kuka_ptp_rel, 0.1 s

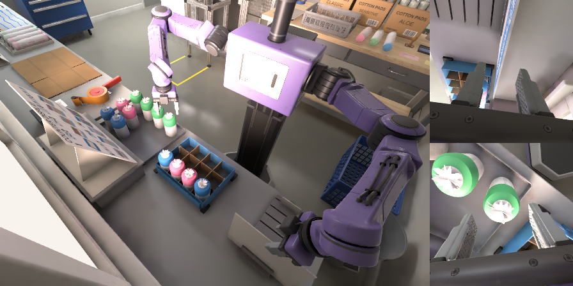R joints 154 83 19 135 -62 -96 35, 359 -307 154, 0 1 -100, -66 75 0, 75. L joints 105 47 77 60 -26 -110 -45, 610 328 271, -2 -33 -95, 100 -6 0, 45. Torso joints 775. Base. Camera 829 268 808, -53 -35 -77, -59 81 5

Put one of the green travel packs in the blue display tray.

R: PTP_REL {A1 -0.04, A2 -0.09, A3 0.02, A4 -0.02, A5 0.01, A6 0.09, A7 -0.02}
L: PTP_REL {A1 -0.02, A2 -0.02, A3 0.00, A4 -0.06, A5 0.01, A6 -0.01, A7 -0.03}
